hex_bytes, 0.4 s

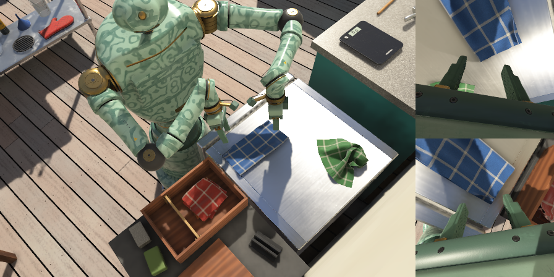R -41 1065 602, 28 90 -33, -12 -31 -94, 60. L 149 1055 645, 9 99 -11, 9 11 99, 60. Base. Camera 1177, -9 87 48, 99 10 0

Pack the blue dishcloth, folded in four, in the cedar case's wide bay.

8CA72F85880F7F8B4E75187367A8687BD89DB32755800800800
